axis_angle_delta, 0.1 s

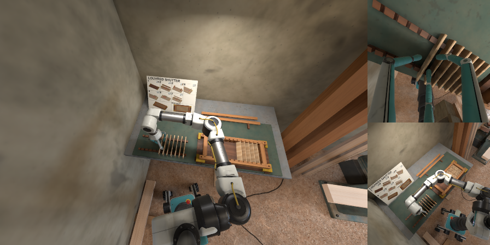R 515 74 56, -3 -8 -100, -35 -93 9, 46, tips 0 -29 199, 25 15 200, -26 15 200. Base. Camera 122 -18 996, 49 -11 -86, -21 -98 0

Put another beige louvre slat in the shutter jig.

position: 0.0 0.0 -0.8; rotation: 0.86 -0.42 -0.30 0.1; gripper: 4.6; thumb: 0.0 0.0 0.0; index: 0.0 0.0 0.0; middle: 0.0 0.0 0.0
base: 0.0 0.0 0.0
